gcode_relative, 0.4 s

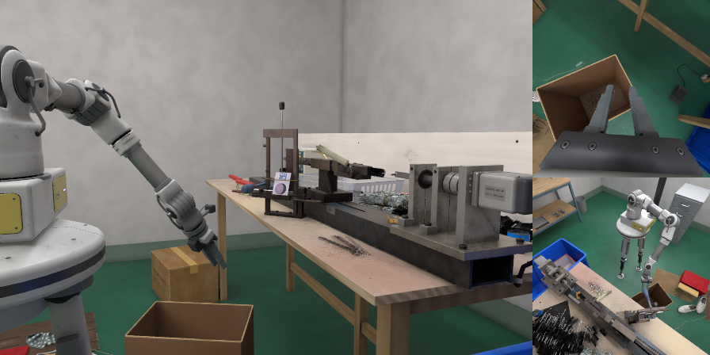R 445 439 635, 47 33 -82, 57 -82 0, 29. Camera 233 -695 1023, 31 95 -11, 95 -31 -1

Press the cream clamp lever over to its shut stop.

G91 G1 X23.2 Y-41.3 Z80.9 A0.5 B-1.1 C-4.7 S21.8
